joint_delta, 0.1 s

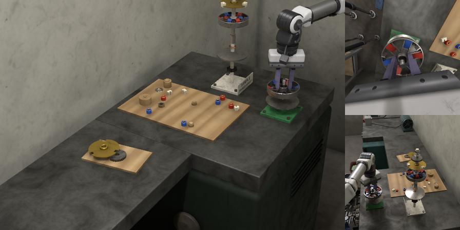R joints 83 103 -79 134 -73 88 -50, 569 -78 968, 1 0 -100, 98 22 1, 30. Torso joints 620. Base. Camera 464 1569 1856, 25 -82 -52, -96 -27 -3

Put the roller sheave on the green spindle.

R500497493502493497501494
